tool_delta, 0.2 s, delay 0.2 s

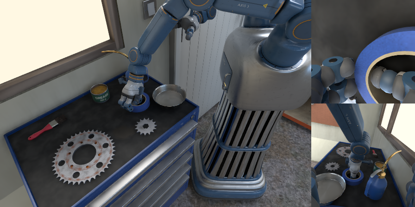R 76 372 847, -72 7 -69, -69 -12 71, 115, tips 0 -72 116, 15 70 117, -15 70 117. L -138 594 605, -26 89 -38, 50 46 74, 16, tips 0 20 108, 15 -19 110, -15 -19 110. Camera 618, -4 70 72, 100 5 0

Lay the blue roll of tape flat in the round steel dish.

R500500500 L499498497500500500484t500486489i500512492m500512492
